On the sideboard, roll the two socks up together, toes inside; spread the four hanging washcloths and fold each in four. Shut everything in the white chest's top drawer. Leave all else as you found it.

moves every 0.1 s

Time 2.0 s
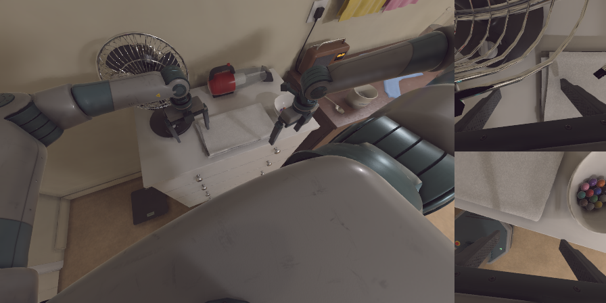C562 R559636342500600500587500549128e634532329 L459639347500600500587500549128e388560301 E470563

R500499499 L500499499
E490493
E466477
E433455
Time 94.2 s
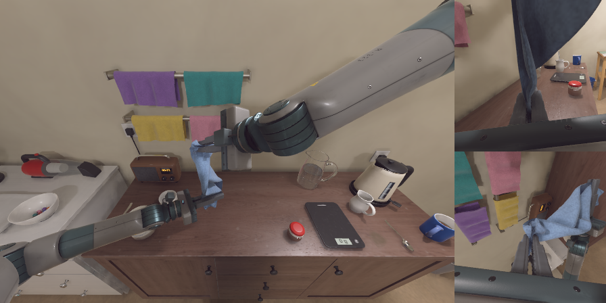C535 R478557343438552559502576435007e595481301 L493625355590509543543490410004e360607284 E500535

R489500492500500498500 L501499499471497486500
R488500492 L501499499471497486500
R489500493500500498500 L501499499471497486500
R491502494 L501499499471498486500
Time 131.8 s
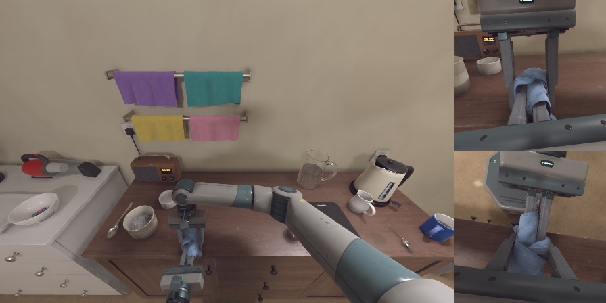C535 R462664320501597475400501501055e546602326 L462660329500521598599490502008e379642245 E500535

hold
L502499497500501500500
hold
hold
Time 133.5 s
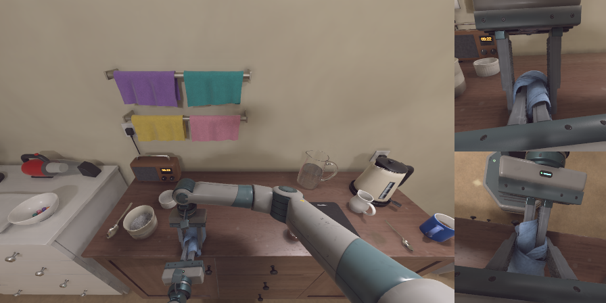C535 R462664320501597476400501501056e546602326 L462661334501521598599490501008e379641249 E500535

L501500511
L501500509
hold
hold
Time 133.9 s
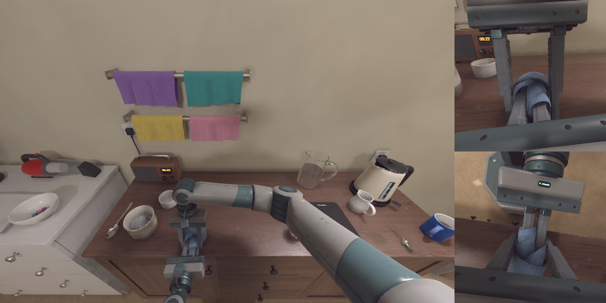C535 R462664320501597476400501501055e546602326 L462661337501521598599490501008e379641250 E500535

hold
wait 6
R500498497500500500525
R500497497500500501500 L500499501500500503500
R500495496 L500499501500501507500
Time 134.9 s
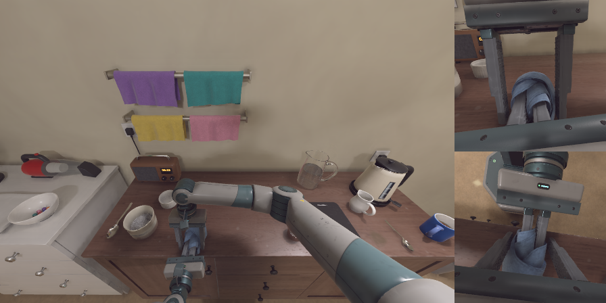C535 R462664320500597476400501501080e546602326 L462661337501521598600490501009e379641251 E500535

R501494494 L500499500500501508500
R500493489 L501498500501501508500
R500494486
R500494485
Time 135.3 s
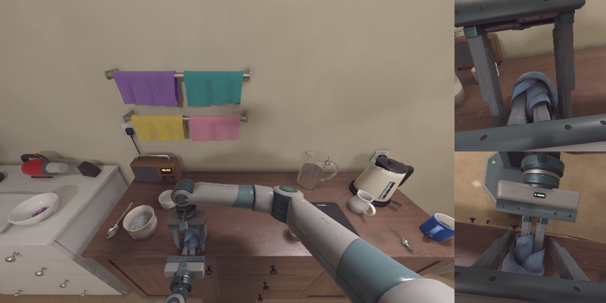C535 R462662317500597476400500501080e546602326 L462661337501520598600499500009e379641251 E500535

R500495485
R500495484
R500495484
R500495484
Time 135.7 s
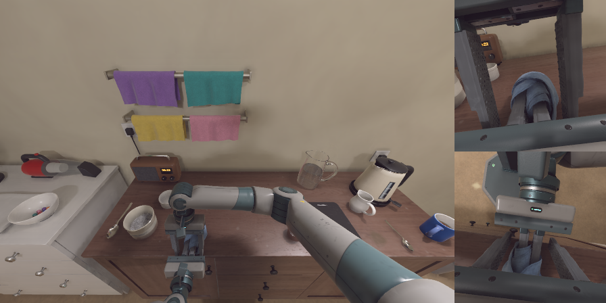C535 R462660312500597476400500501080e546603325 L462661337501520598600500499009e379641252 E500535

R500496487
R501497490
R501498494
hold
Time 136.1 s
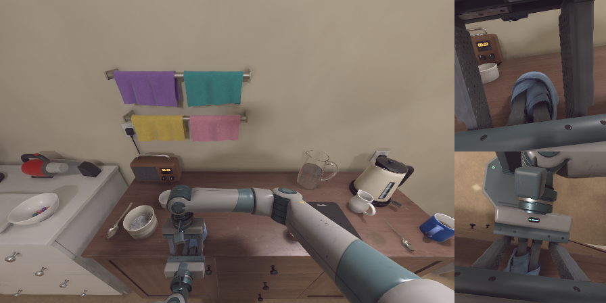C535 R461659308500597476400500501080e546603325 L462661337501520598600500499009e380641252 E500535

hold
hold
R501499499500500500463
hold
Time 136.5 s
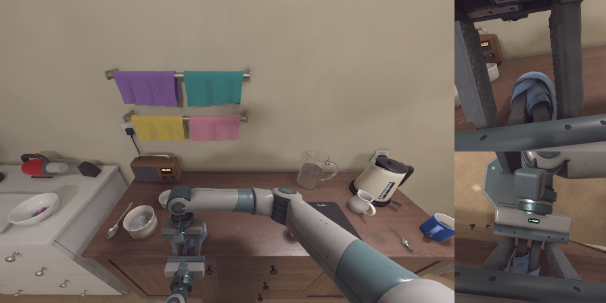C535 R461659308500597476400500501048e546603325 L462661337501520598600500499009e380641252 E500535

hold
hold
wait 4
R500499501
R500499502 L501499498
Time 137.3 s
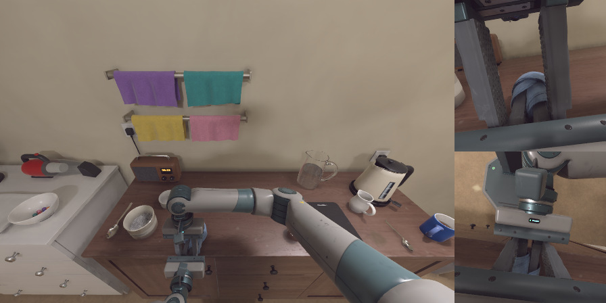C535 R461659308500597475400500501044e546603325 L462661338501520598600500499008e379641252 E500535

R500500503 L501499496
R501500504 L501499495
R501500504 L501499495
R501500505 L501498495
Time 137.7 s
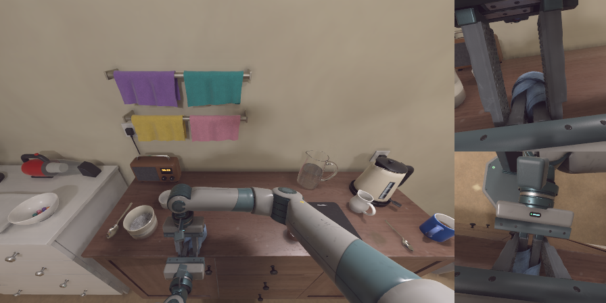C535 R461659310500597475400500501044e546603325 L462661336501520598600500499008e379641251 E500535

R501500505 L501498495
R500500505 L501498495e499499502
R500500505 L501499495
R500500504 L501498496
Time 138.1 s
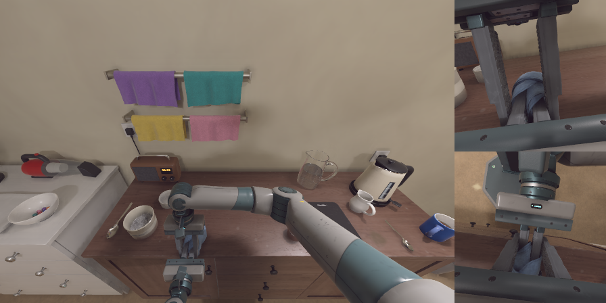C535 R461660312500597475400500501044e546603325 L462660335501520598600500499008e379641251 E500535

R501500505 L501498495
R501500505 L501498495
R501501505 L501498495
R500501505 L501498495
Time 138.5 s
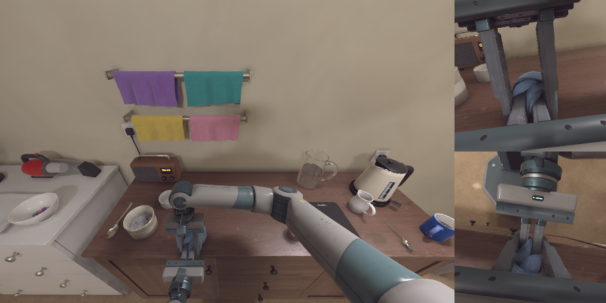C535 R461660314500597475400500501044e546602325 L462660334501520598600500499008e379641250 E500535

R500500505 L501498495
R500500505 L501498495
R501500505 L501498495
R501500505 L501498494
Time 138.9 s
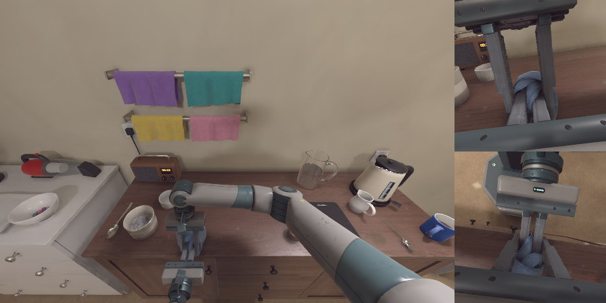C535 R461661316500597475400500501044e546602326 L462660333501520598600500499008e379641249 E500535

R501500504
R501500503 L501499496
hold
hold
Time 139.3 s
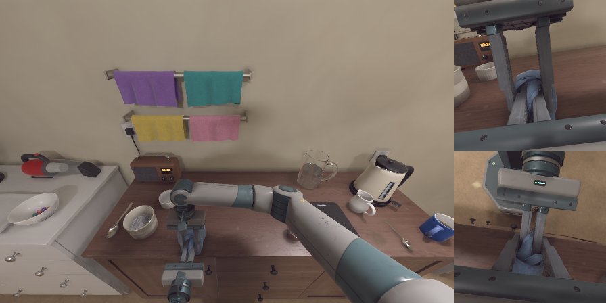C535 R461661317500597476400500501043e546602326 L462660332501520598600500500009e379641249 E500535

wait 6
R500499500 L501499498
R500499501 L501498497
R500500503 L501498496
R501500504 L501498495
R501500505 L501498495
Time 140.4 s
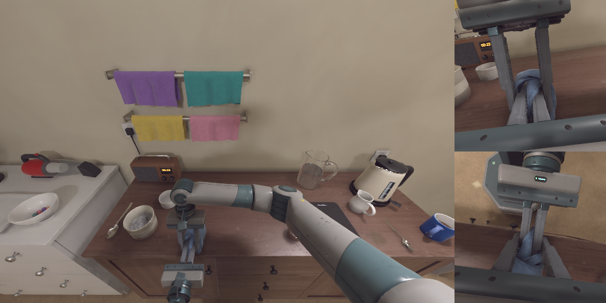C535 R461661318500597475400500501044e546602326 L462660331501520598600500500008e379641248 E500535

R501500505 L501498495
R501500505 L501498495
R501500504 L501498495
R501500503 L501498495
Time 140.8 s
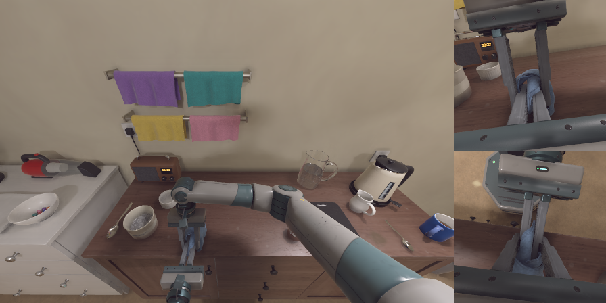C535 R461661320500597475400500501043e546601326 L462659330501520598600500500009e378641247 E500535

R501500502
L501499497
hold
hold
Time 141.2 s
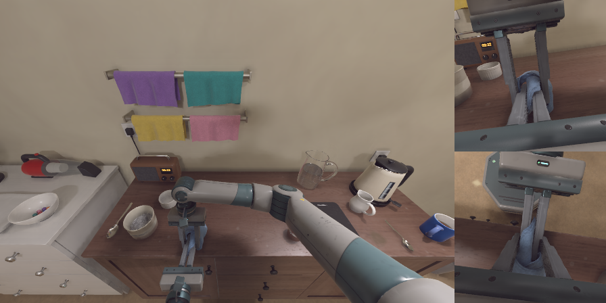C535 R462662320500597476400500501043e546601326 L462659329501520598600500500009e378642247 E500535

hold
hold
L501499499500500500510
hold
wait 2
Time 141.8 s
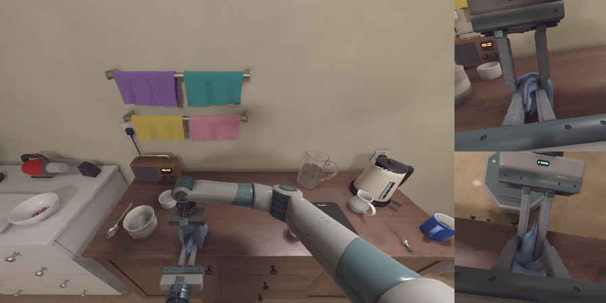C535 R462662320500597476400500501043e546601326 L462659329501520598600500500019e378642247 E500535

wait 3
L501499498
R500499500 L501499497
L501498496
R500499501 L501498495
R501500501 L501498494
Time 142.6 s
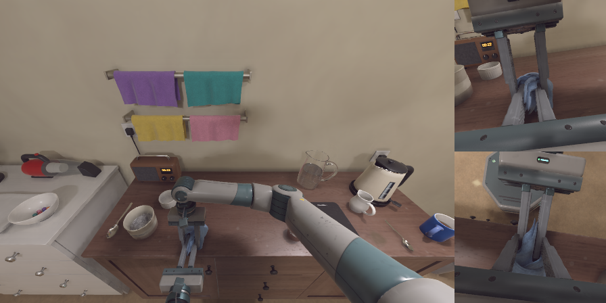C535 R461662321500597475400500501044e545601326 L462659328500520598600500500019e378642246 E500535

R501500501 L501498494
R501500501 L501498494
R501499501 L501498494
R501499501 L501498494
